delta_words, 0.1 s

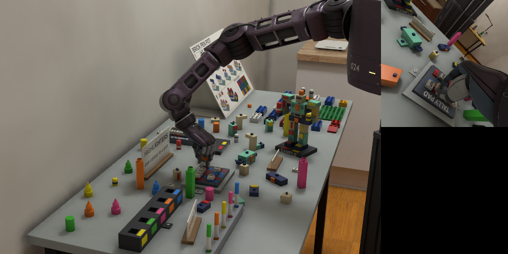R 45 684 1573, 0 100 0, 93 0 -36, 4, tips 14 28 104, 13 51 106, 5 38 53, -9 36 47, -18 35 43. Base. Camera 1519, 0 35 94, 100 -1 0

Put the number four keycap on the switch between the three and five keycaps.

R right 0 tipaway 0 close 4t500515495i502485494m500500500r500499501l501500500 B500500500
